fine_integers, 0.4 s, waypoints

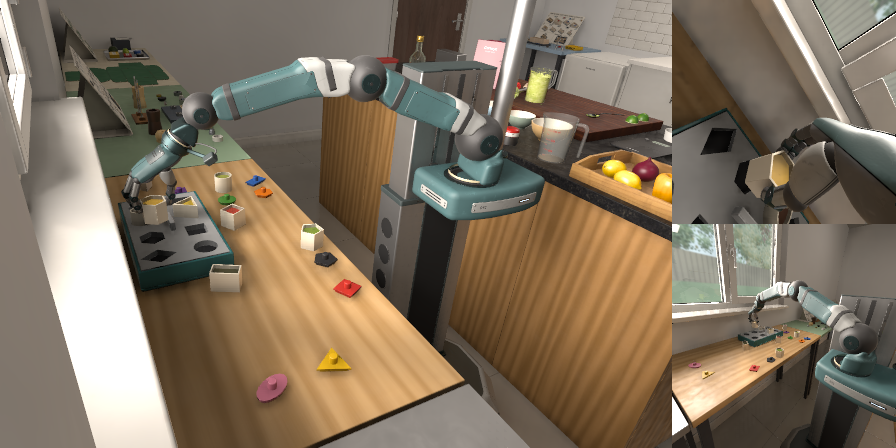R -82 -767 142, -23 -3 -97, 12 -99 0, 45, tips 15 16 124, 24 77 126, 7 76 125. Base. Camera 952 -829 643, -78 39 -48, 42 91 5
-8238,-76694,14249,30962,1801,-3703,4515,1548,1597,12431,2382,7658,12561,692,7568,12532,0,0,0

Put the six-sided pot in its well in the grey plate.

-8913,-78033,10082,30909,1710,-3637,3032,1641,3248,12150,2294,6784,12448,660,6701,12328,25,-1,-3
